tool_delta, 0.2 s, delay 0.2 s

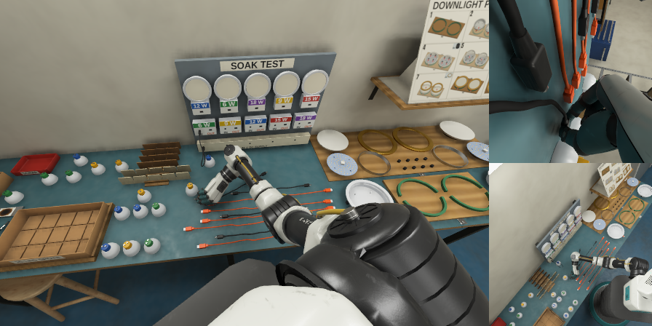R -178 706 410, -83 55 8, -11 -1 -99, 0, tips 15 39 124, 15 61 127, 7 43 72, -10 40 64, -21 39 57. Base. Head -36 50. Camera 717, 0 76 64, 100 0 0

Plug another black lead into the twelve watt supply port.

R474488471504501503500t501511496i502484495m500500496r500500495l501501497 B500500500
